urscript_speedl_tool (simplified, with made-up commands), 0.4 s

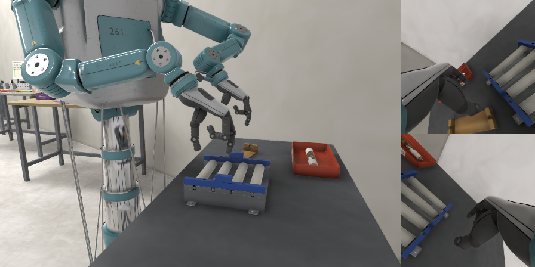R 27 184 629, 0 100 -2, 96 -1 -28, 38, tips 15 10 124, 15 83 126, 6 44 74. L 115 185 929, 0 100 -2, -96 0 29, 38, tips 15 -10 124, 15 -83 125, 7 -44 74. Base. Camera 359, 0 24 97, 100 0 0

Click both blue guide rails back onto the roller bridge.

right: speedl(in_tool([-0.002, -0.001, -0.001, 0.00, 0.00, 0.00]), a=5)
right: rq_move(153)
right: set_thumb([0.000, 0.000, 0.000])
right: set_index([0.000, 0.000, 0.000])
right: set_middle([0.000, 0.000, 0.000])
left: speedl(in_tool([-0.003, 0.001, -0.001, 0.00, 0.00, 0.00]), a=5)
left: rq_move(153)
left: set_thumb([0.000, 0.000, 0.000])
left: set_index([0.000, 0.000, 0.000])
left: set_middle([0.000, 0.000, 0.000])
set_base([0.000, 0.000, 0.000])
